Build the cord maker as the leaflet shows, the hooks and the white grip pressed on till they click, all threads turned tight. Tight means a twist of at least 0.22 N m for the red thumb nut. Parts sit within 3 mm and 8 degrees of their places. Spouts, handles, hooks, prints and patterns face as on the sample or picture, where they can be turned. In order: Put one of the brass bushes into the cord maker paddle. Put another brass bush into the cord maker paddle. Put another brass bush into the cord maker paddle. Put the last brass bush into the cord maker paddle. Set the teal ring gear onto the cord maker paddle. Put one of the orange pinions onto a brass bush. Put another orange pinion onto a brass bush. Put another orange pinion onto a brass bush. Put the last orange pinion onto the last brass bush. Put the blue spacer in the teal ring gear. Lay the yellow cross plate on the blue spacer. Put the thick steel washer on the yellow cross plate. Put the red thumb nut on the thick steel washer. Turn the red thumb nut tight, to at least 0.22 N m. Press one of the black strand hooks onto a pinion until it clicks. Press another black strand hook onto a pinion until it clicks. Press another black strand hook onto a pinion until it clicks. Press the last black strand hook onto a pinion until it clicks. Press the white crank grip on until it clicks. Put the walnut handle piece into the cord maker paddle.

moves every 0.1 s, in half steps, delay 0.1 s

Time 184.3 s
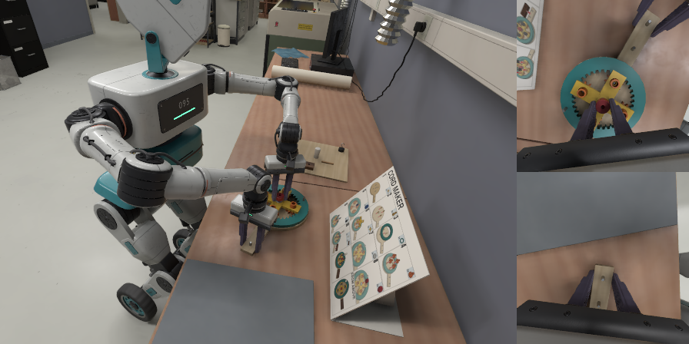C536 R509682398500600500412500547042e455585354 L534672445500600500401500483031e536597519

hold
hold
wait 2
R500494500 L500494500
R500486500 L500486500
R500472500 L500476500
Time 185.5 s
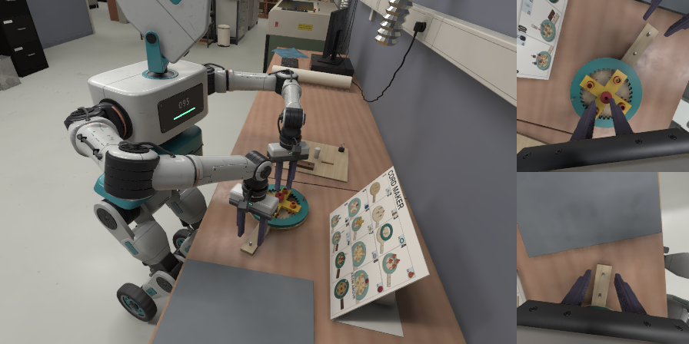C536 R508670395500600500412500547055e451579352 L536661447501600497403500474032e536592523

R478460418 L562492572491468496500e482496586
R477464415 L565498577493466496500
R475464413e441490472 L567496577493466496500
R477460415 L569494578493468494500
R476466417 L566500579493468494500
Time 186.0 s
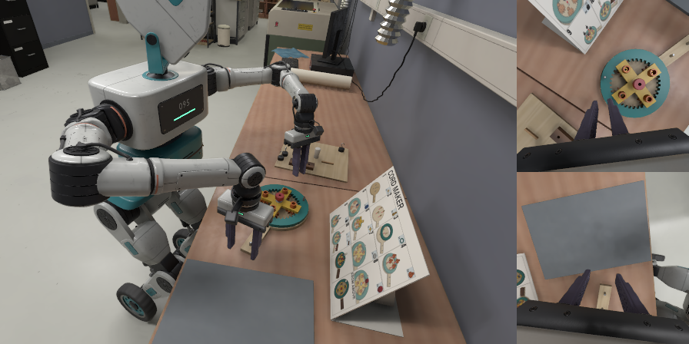C536 R502657372500600501412500547060e435575343 L554657468507599490418500443023e531591545

R478472424 L569500578493466494500
R484476444 L568496580493466494500
R490484466 L566496579496466493500
R496494484 L566498579496468493500
L566498579496468493500
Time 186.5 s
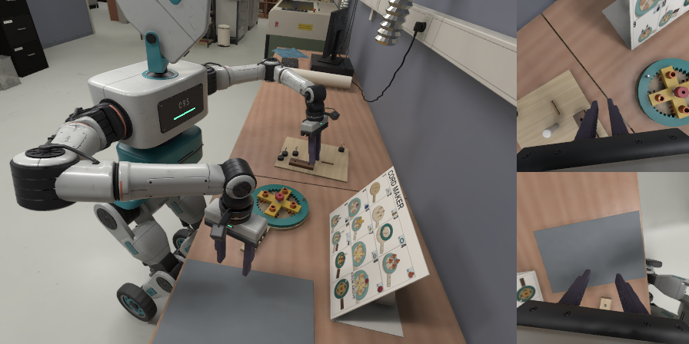C536 R497651357500600501412500547060e425575339 L570657487515598487437500422023e523592561

L566498581496466491500
L565496583496466491500
L566496581496468491500
L564496581499468489500
L564498581499466489500
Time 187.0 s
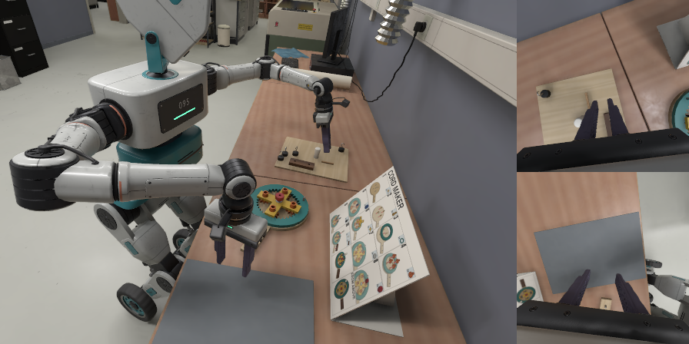C536 R497651356500600500412500547060e424575339 L590656511527596490466500406023e517593569

L566498581499466489500
Re502500501 L564498581498466491500e498494501
L564496581499466489500
L564494581501468490500
L562498580503468490500
